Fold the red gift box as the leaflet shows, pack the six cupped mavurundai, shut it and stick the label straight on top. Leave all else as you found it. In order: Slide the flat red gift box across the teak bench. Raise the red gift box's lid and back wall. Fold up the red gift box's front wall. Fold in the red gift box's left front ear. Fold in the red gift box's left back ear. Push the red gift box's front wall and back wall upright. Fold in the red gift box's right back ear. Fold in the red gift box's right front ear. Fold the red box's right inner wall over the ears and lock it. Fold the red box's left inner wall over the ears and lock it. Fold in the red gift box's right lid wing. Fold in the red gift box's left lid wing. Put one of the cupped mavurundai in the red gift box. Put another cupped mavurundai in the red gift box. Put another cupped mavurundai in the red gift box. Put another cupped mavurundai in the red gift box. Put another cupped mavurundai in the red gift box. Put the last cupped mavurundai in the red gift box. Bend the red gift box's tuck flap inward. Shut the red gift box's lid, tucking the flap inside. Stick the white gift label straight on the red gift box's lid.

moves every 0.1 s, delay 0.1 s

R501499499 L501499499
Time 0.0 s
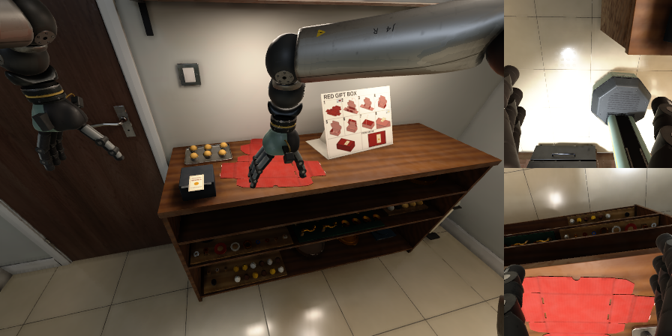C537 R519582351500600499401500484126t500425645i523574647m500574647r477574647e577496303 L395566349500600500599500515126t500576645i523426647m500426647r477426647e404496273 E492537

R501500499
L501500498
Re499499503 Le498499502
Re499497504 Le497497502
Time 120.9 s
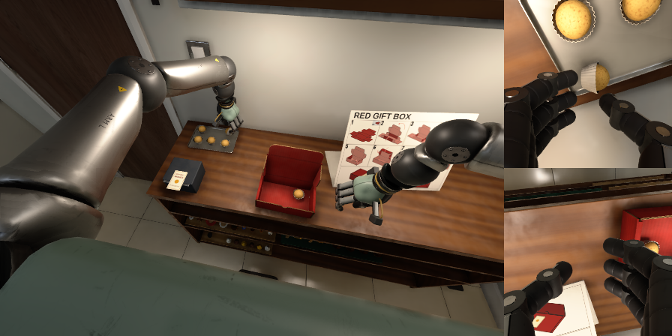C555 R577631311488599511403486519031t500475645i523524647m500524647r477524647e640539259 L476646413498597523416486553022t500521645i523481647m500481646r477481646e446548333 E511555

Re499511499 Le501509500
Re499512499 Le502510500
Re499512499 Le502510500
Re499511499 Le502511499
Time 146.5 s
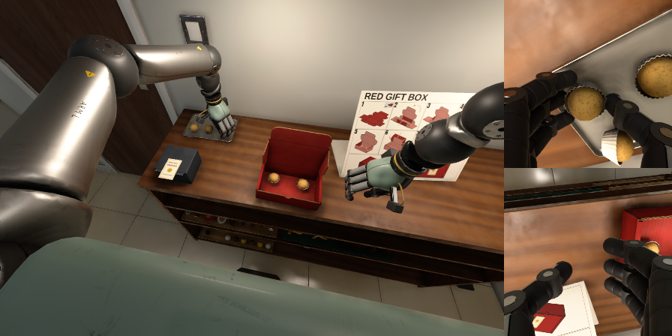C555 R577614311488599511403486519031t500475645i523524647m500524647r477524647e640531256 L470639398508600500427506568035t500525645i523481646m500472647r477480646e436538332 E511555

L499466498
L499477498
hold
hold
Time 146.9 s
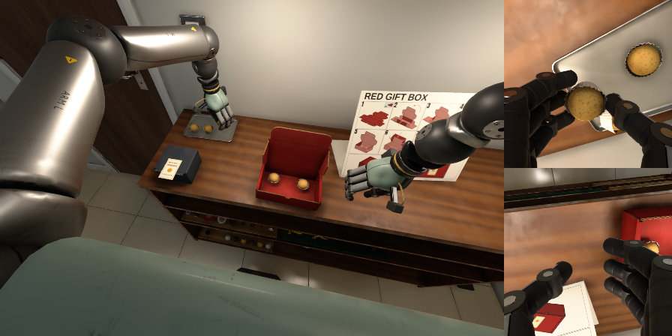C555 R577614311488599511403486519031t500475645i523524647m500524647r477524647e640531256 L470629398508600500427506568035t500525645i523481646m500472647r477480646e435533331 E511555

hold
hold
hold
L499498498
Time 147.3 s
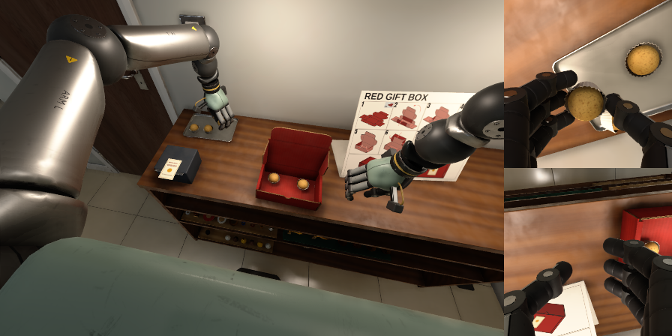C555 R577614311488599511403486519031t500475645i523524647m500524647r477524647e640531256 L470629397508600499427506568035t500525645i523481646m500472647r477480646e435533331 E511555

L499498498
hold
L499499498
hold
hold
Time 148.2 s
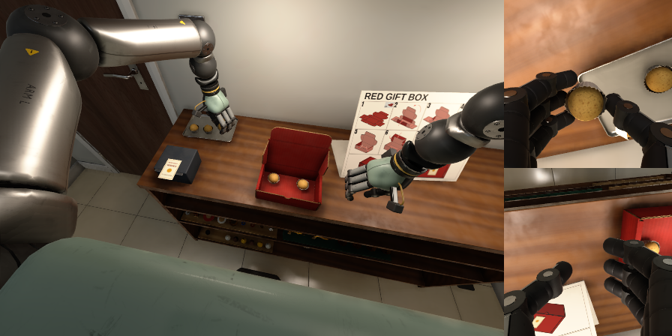C555 R577614311488599511403486519031t500475645i523524647m500524647r477524647e640531256 L473624384511599497422510561035t500525645i523481646m500473647r477480646e426530329 E511555

L510493439495487494500
L512494438494486494500
L511496439494486494500
L511495439494487494500
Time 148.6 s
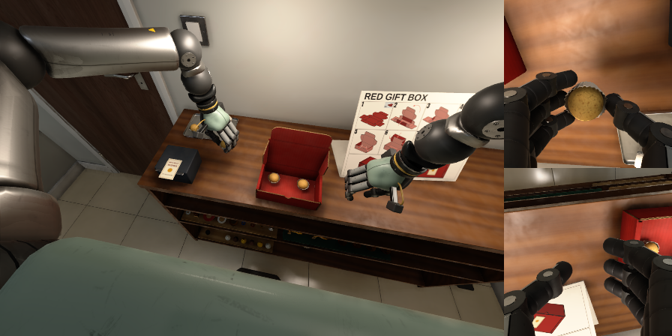C555 R577614311488599511403486519031t500475645i523524647m500524647r477524647e640531256 L479621355521597494412522541035t500525645i523481646m500473647r477480646e403531320 E511555

L512495439494487494500e478507487
L516496443494488495500e484503491
L528496454496491496500
L540498466497495498500
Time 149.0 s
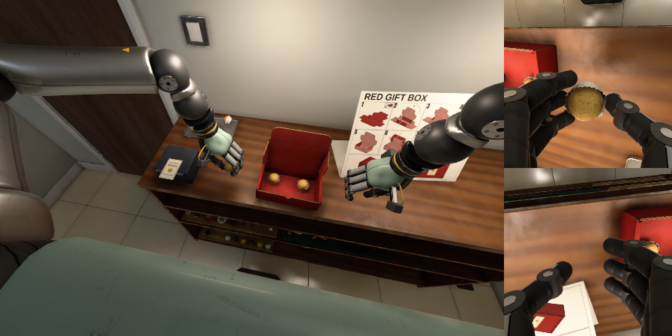C555 R577614312488599511403486519031t500475645i523524647m500524647r477524647e641531257 L485619334529595492408530525035t500525645i523481646m500473647r477480646e396533317 E511555

L552500476498498499500
L559501482
L560501487e558498523
L559502493e558499519
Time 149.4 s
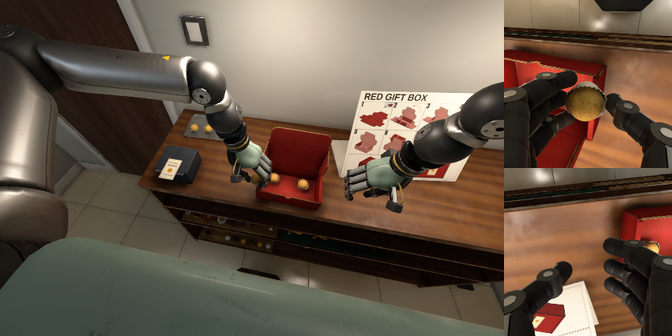C555 R577614311488599511403486519031t500475645i523524647m500524647r477524647e640531257 L508619324530595491408532521035t500525645i523481646m500473647r477480646e411534325 E511555

L559504501e558502515
L555508507e555507510
L544515506e545512506
L532524501e535516503
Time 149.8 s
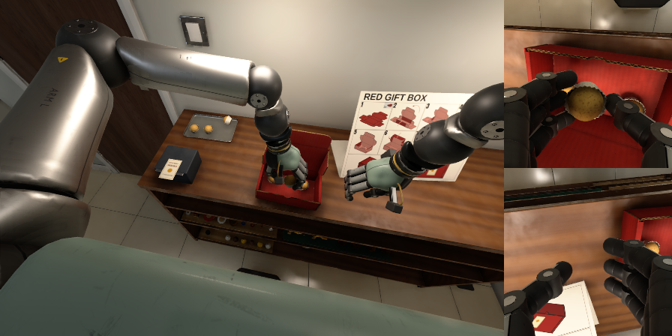C555 R577614311488599511403486519031t500475645i523524647m500524647r477524647e640531257 L533623325530595490408532521035t500525645i523481646m500473647r477480646e437534332 E511555

L519530496
L511533492
L507529493
L506523495
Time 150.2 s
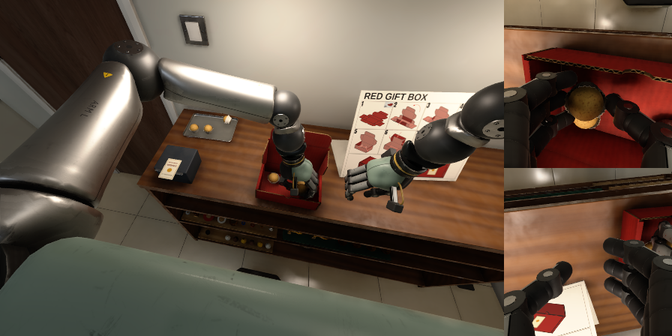C555 R577614311488599511403486519031t500475645i523524647m500524647r477524647e640531256 L542636323530595490408532521035t500525645i523481646m500473647r477480646e449542333 E511555

L504513497
L500503498r500501500
hold
hold
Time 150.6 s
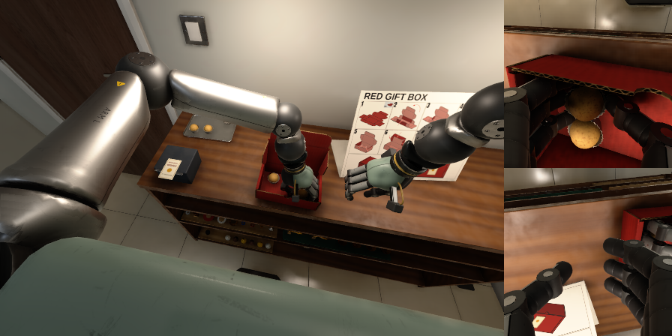C555 R577614311488599511403486519031t500475645i523524647m500524647r477524647e640531256 L543641322531595490408532521035t500525645i523481646m500473647r477480646e451547333 E511555

hold
hold
L499499500
L499499501
hold
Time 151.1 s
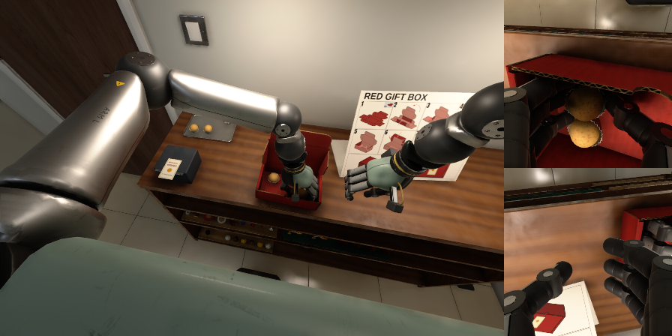C555 R577614311488599511403486519031t500475645i523524647m500524647r477524647e640531256 L543640323531595491408532521035t500525645i523481646m500473647r477480646e451547333 E511555

hold
hold
L499500499t500496499m500506499r500501500
Lt500501500m500501500r500501500
L499501499i500499500m500499500r500499500
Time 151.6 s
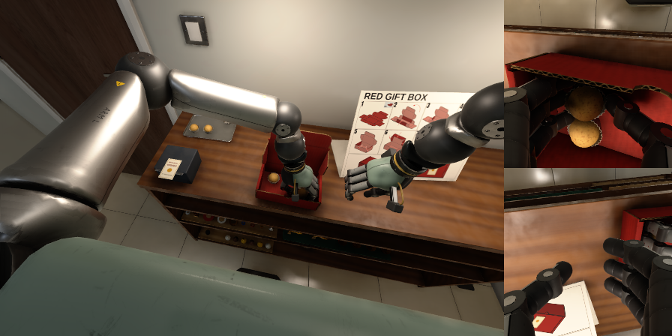C555 R577614311488599511403486519031t500475645i523524647m500524647r477524647e640531256 L543641323531595491408532521036t500526645i523481646m500472647r477480646e451547333 E511555

Lt500501500
Lt500501500i500498500m500499500r500498500
L499498499i500498500m500499500r500498500
Lt500505500i500495500m500496500r500496500
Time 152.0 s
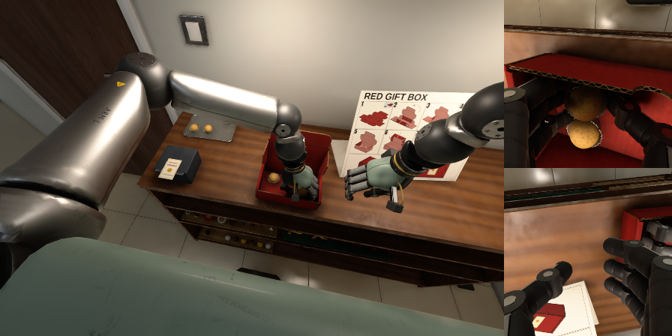C555 R577614311488599511403486519031t500475645i523524647m500524647r477524647e640531256 L543641323531595491408532521039t500527645i523479646m500470647r477478646e451547333 E511555

L498495500t500505500i500496500r500496500
L494486502t500503500
L490476504i500496500m500500499r500496500e490484500
L490472505i500496500m500502499e489480500
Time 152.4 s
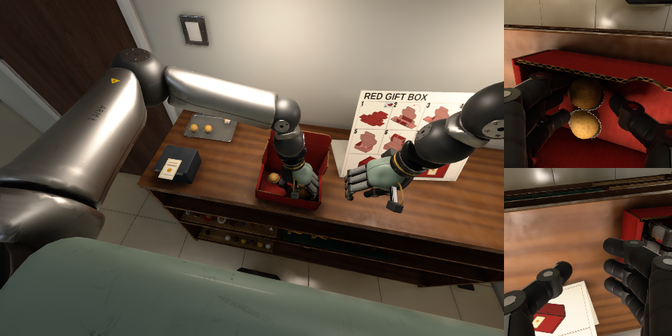C555 R577614311488599511403486519031t500475645i523524647m500524647r477524647e640531256 L542637324531595491408532521046t500531645i523475646m500467647r477475646e450545333 E511555

L491472506i500496501m500503500
L492472506m500503500r500498500
L489473504
L467479497
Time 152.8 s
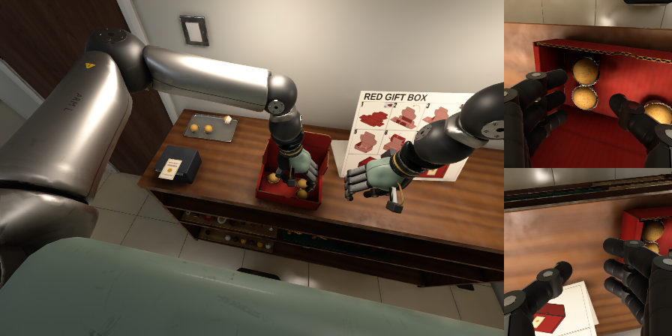C555 R577614311488599511403486519031t500475645i523524647m500524647r477524647e640531257 L538625327531595491408532521043t500531645i523471647m500470647r477472646e445538333 E511555

L444488489e446492494
L433492492e435494489
L430494497e434498483
L432496506e436501478
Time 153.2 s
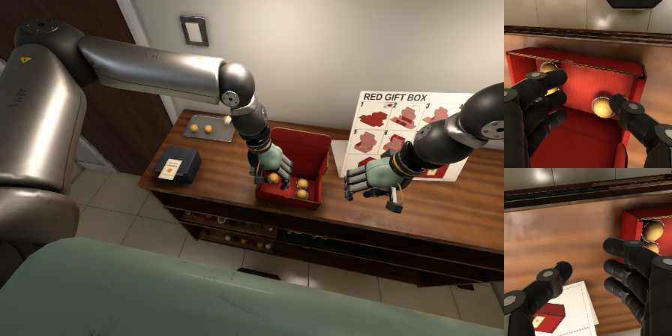C555 R577614311488599511403486519031t500475645i523524647m500524647r477524647e640531257 L515620324531595491408532521042t500531645i523471647m500471647r477471646e424534330 E511555

L434498514e440501473
L440500523500497502500e452501474
L448501532500493504500e470500481
L459502545500489507500
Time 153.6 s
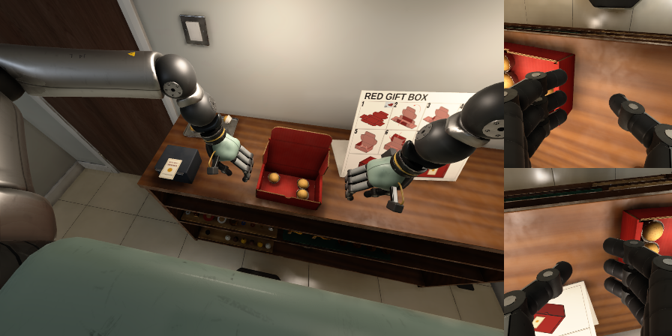C555 R577614312488599511403486519031t500475645i523524647m500524647r477524647e641531257 L485619334530595493406530517042t500531645i523471647m500471647r477471646e396533316 E511555

L467503555500485509500
L472504560500483510500
L474503563500482511500
L476504562501481511500e533494518
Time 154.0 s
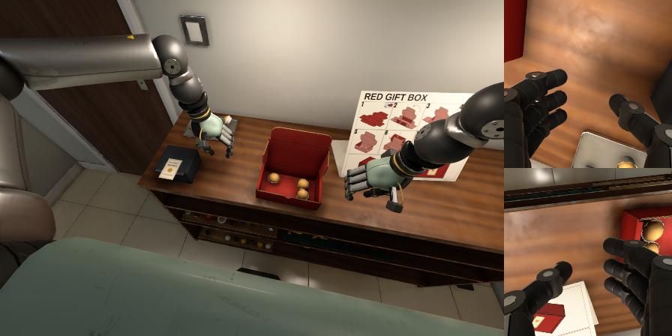C555 R577614312488599511403486519031t500475645i523524647m500524647r477524647e640531257 L473621356519598497402519496042t500531645i523471647m500471647r477471646e398533318 E511555

L476504562501481511500e540487518
L475504563502482511500e547490519
L477506561502483510500e553501520
L481511551502486508500e552509518
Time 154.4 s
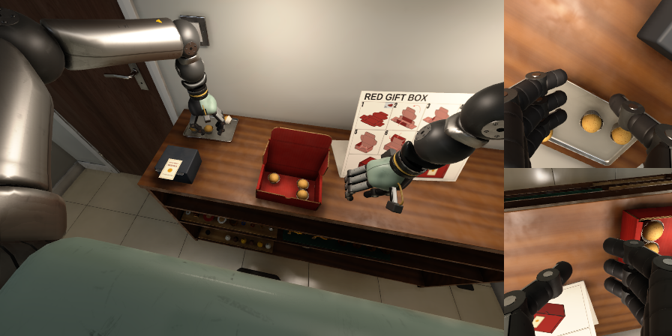C555 R577614311488599511403486519031t500475645i523524647m500524647r477524647e640531256 L461623384504600500405504470042t500531645i523471647m500471647r477471646e414529325 E511555

L484514543502489507500e551516515
L486515536501491505500e550521512
L492509522501495503500e537519508
Le517509503
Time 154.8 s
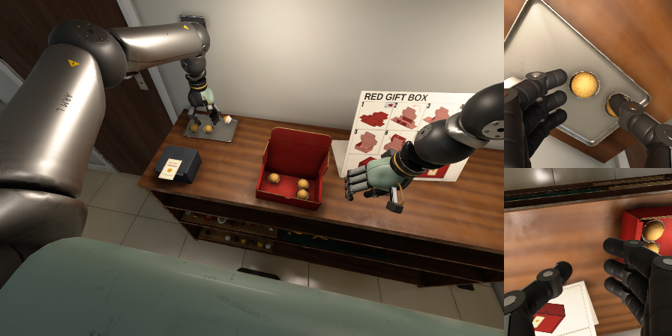C555 R577614311488599511403486519031t500475645i523524647m500524647r477524647e640531256 L453630402495600500411496455042t500531645i523471647m500471647r477471646e437537332 E511555

hold
hold
L500499499501500500500
hold
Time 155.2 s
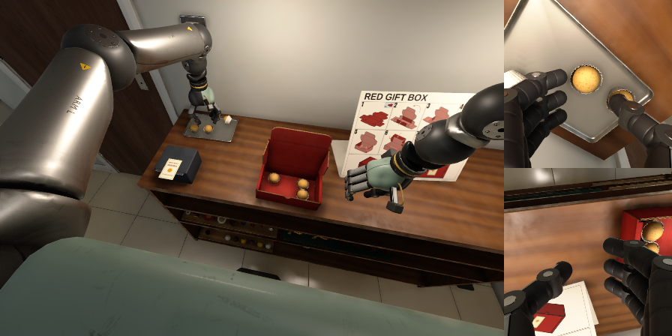C555 R577614311488599511403486519031t500475645i523524647m500524647r477524647e641531256 L453629402495600501411496455042t500531645i523471647m500471647r477471646e437536332 E511555

L501506499t500502500i500498500m500498500r500498500
L501519498501499500500
L501528497
L499528498
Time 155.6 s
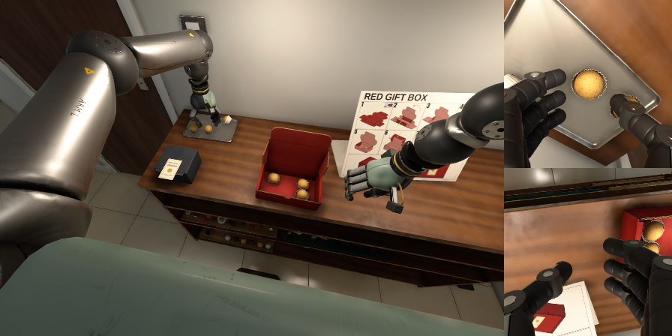C555 R577614311488599511403486519031t500475645i523524647m500524647r477524647e640531256 L454635402495600501411496454045t500532645i523470647m500469647r477470646e437538332 E511555

L499519499
L500508498
hold
hold
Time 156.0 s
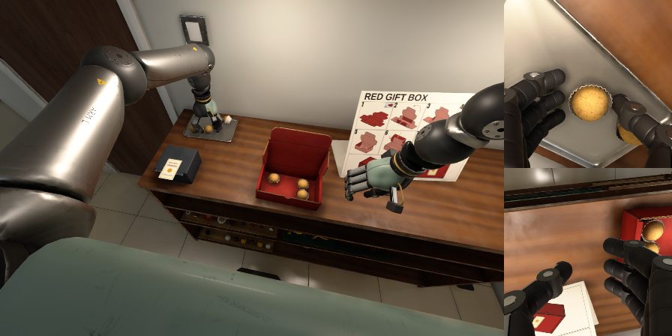C555 R577614311488599511403486519031t500475645i523524647m500524647r477524647e640531256 L454642402495600502411496454046t500533645i523469647m500469647r477469646e438544332 E511555

L499499498
hold
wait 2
L499500497
hold
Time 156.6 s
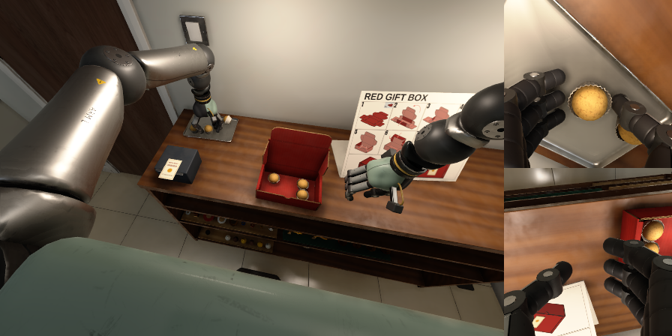C555 R577614311488599511403486519031t500475645i523524647m500524647r477524647e640531256 L454642402495600502411496454046t500533645i523469647m500469647r477469646e438544333 E511555

hold
hold
Lt500497500i500504500m500503500r500503500
Lt500493500i500507500m500507500r500506500
Lt500490500i500510500m500510500r500509500
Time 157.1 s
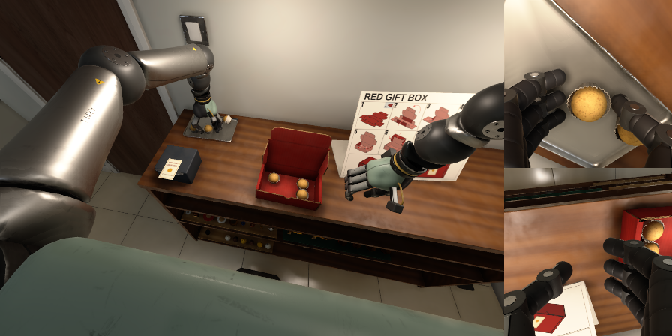C555 R577614311488599511403486519031t500475645i523524647m500524647r477524647e640531256 L454642402495600502411496454044t500532645i523471647m500470647r477470646e438544333 E511555

Lt500493500i500505500m500506500r500510500
Lt500501500i500506500m500499500r500504500
Lt500499499i500501499m500502499
Lt500495499i500502499m500504499
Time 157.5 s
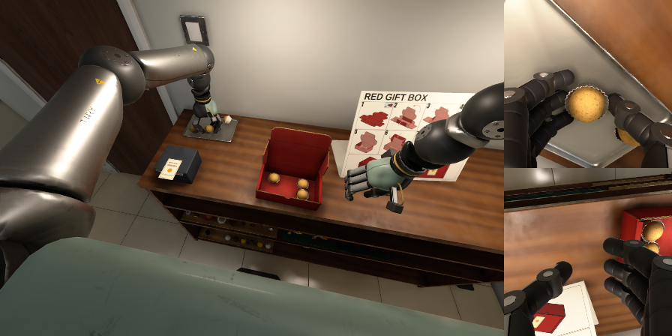C555 R577614311488599511403486519031t500475645i523524647m500524647r477524647e640531256 L454642402495600502411496454037t500527645i523478647m500473647r477479646e438544333 E511555

Lt500491498i500502499m500506499r500501500
Lt500489497i500503499m500507498r500502499
Lt500491497
L500495498t500492498i500503500m500509498r500502499
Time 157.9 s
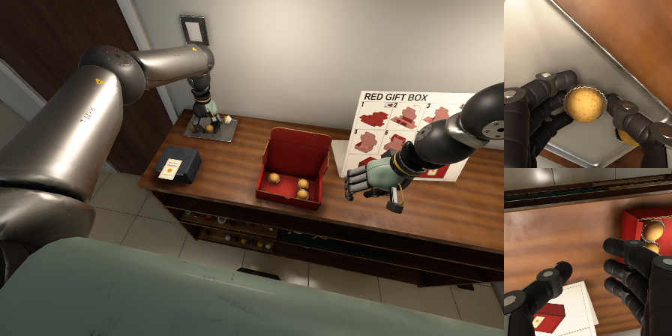C555 R577614311488599511403486519031t500475645i523524647m500524647r477524647e640531256 L454642402495600502411496454034t500524644i523481646m500472647r477480646e438544333 E511555

L499487498t500494499m500510498
L499476498m500511498r500502500
L499467498
L499470498
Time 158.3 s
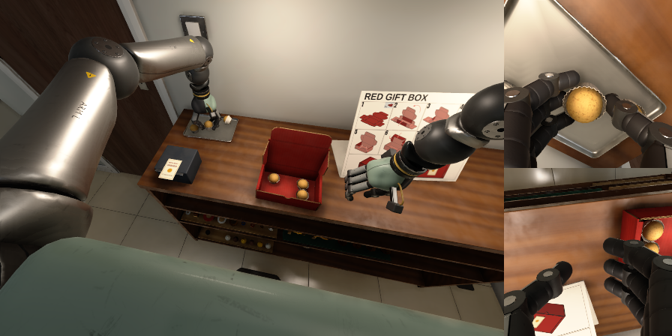C555 R577614311488599511403486519031t500475645i523524647m500524647r477524647e640531256 L454633402495600502411496454033t500524645i523483646m500473647r477481646e436538332 E511555

L499484498t500492498m500511498
L499496498
hold
hold
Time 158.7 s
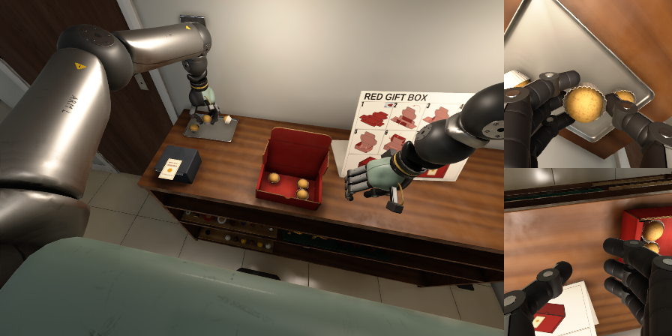C555 R577614311488599511403486519031t500475645i523524647m500524647r477524647e640531256 L454629402495600502411496454033t500524645i523483646m500473647r477481646e436536332 E511555

L508489477500504502500
L517480456499509504500
L522479446499513505500e478473491
L523488444498515506500e493475493
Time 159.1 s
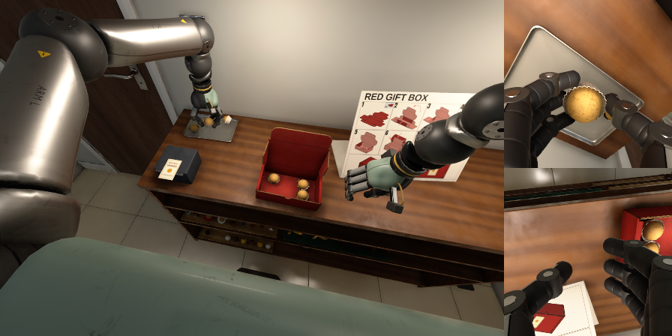C555 R577614311488599511403486519031t500475645i523524647m500524647r477524647e641531256 L459624391491600502408493462033t500524645i523483646m500472647r477481646e429531330 E511555

L525494442497516506500e502476494
L524497443497515507500e508481496
L524496443497516507500e516478496
L524495441497516506500e521479497
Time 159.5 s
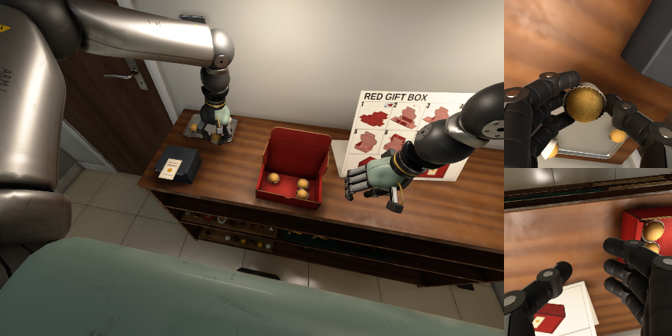C555 R577614311488599511403486519031t500475645i523524647m500524647r477524647e640531256 L470621366482598503403483485033t500524645i523483646m500472647r477481646e426520327 E511555

L524495440497516506500e527478496
L524496443497515506500e533481496
L526496445497515506500e538485496
L530496450498513506500e546484493
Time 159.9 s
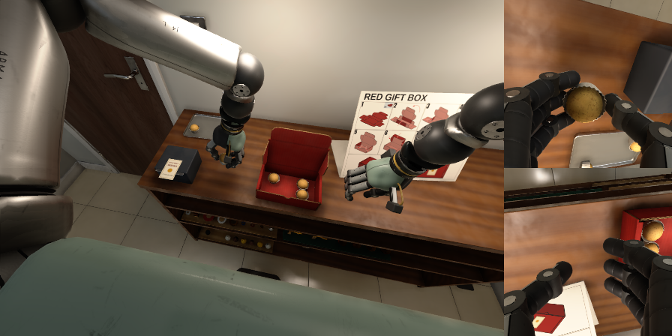C555 R577614311488599511403486519031t500475645i523524647m500524647r477524647e640531257 L481620341474596504404473509033t500524645i523483646m500472647r477481646e437510325 E511555

L539498461498508504500e553489492
L549500473499504502500e553499494
L556500480e552507494
L557501485e551510491
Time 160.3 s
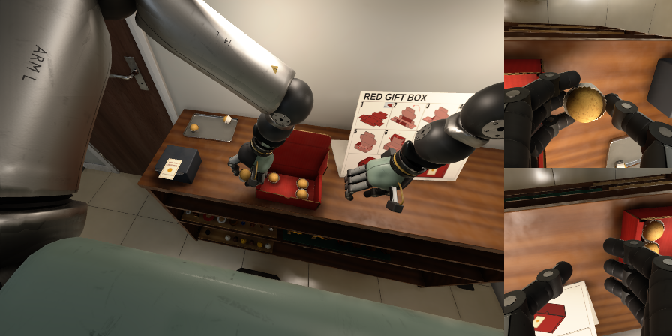C555 R577614312488599511403486519031t500475645i523524647m500524647r477524647e640531257 L500619326469595506407468521033t500524645i523483646m500472647r477481646e459506322 E511555

L554504497e548512489
L550508508e545516489
L534517513e533520494
L516526511e519522500
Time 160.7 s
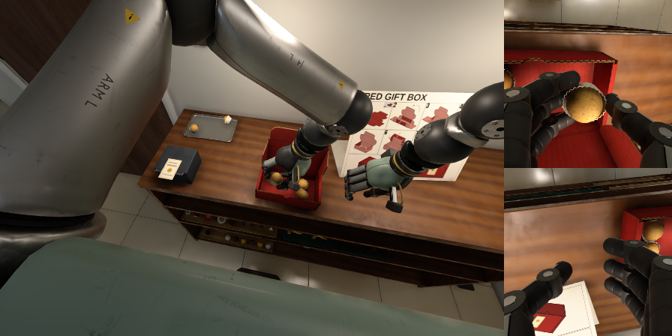C555 R576614312488599511403486519031t500475645i523524647m500524647r477524647e639531257 L523623327469595505407468520033t500524645i523483646m500472647r477481646e483514317 E511555

L499531506e505524507
L488532500e496524511
L485529497
L488523498
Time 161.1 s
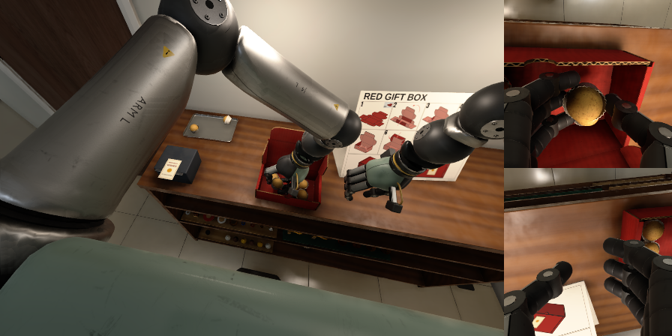C555 R576614311488599511403486519031t500475645i523524647m500524647r477524647e640531257 L522636328469595505407469520033t500524645i523483646m500472647r477481646e485521319 E511555

L493513499
hold
hold
hold
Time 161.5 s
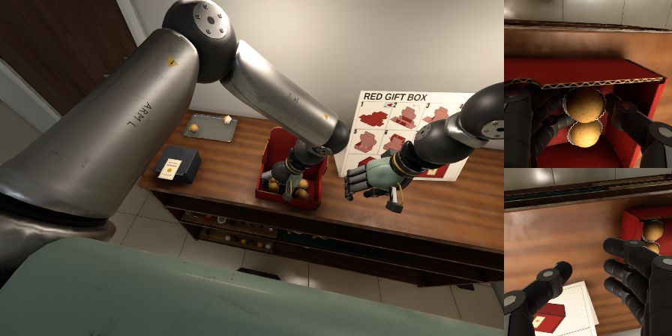C555 R577614311488599511403486519031t500475645i523524647m500524647r477524647e640531257 L520640328469595506407469520033t500524645i523483646m500472647r477481646e483526321 E511555

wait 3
L499499500
hold
hold
Lt500495499m500510498
